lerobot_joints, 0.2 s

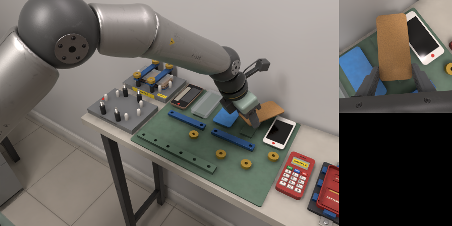R joints 32 47 12 78 -23 29 21, 692 -310 907, 40 -24 -89, -49 -87 1, 57. Torso joints 499. Base. Camera 98 -479 1439, 60 45 -66, 57 -82 -4
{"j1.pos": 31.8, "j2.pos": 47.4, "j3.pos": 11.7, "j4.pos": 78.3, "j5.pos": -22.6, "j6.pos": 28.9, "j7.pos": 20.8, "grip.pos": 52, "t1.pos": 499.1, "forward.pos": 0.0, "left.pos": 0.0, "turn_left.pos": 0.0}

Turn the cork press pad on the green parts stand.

{"j1.pos": 42.6, "j2.pos": 49.2, "j3.pos": 23.9, "j4.pos": 78.8, "j5.pos": -22.1, "j6.pos": 29.1, "j7.pos": 0.9, "grip.pos": 45, "t1.pos": 499.0, "forward.pos": -0.2, "left.pos": 0.0, "turn_left.pos": 0.0}
